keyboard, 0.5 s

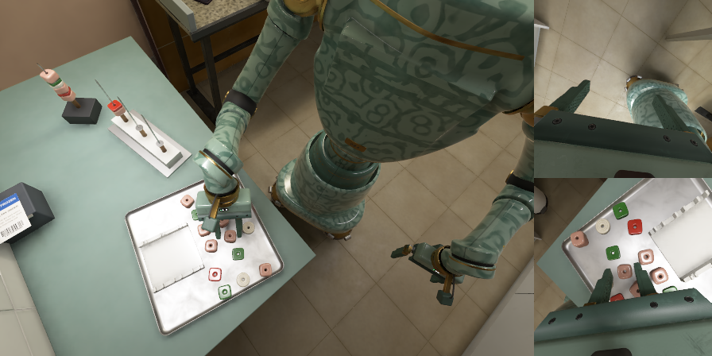R -63 601 125, 3 90 -43, -100 -1 -9, 38. L 458 740 62, 0 100 0, -84 0 54, 110. Base. Camera 1413, 4 91 41, 100 -5 0

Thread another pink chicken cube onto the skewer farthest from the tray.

R> f16 s1
